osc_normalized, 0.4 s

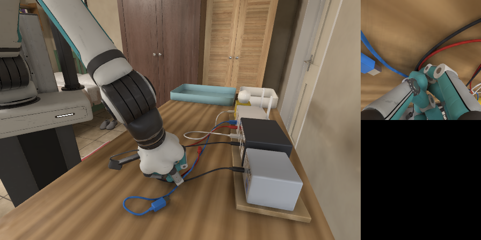R 537 328 850, -8 39 -92, -19 90 40, 25, tips 0 32 89, 5 2 142, -3 -12 124, 9 -13 107, -6 3 143. Base. Camera 833 140 1162, -75 52 -40, 57 82 1

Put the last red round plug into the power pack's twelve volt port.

[-0.019, -0.100, 0.000, 0.000, 0.000, 0.000, 0.60, 0.000, 0.000, 0.000, 0.000, 0.000, 0.000, 0.000, 0.000, 0.000, 0.000, 0.000, 0.000, 0.000, 0.000, 0.000, 0.000, 0.000, 0.000]
